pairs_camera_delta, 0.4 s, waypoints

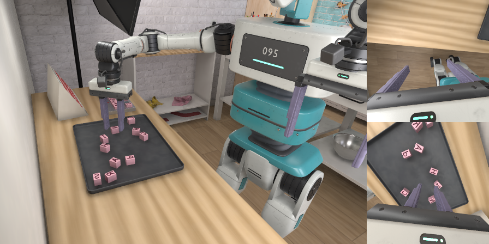R -244 15 896, -6 87 48, -99 -12 11, 42. L 286 47 529, -6 88 47, -68 -38 62, 128. Base. Camera 530, 6 -88 -48

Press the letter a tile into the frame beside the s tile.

R: position x=+28 y=+78 z=-101 rotation rx=-1.2 ry=+14.3 rz=+8.0 | L: position x=+0 y=+0 z=+0 rotation rx=+0.1 ry=+0.0 rz=+0.0
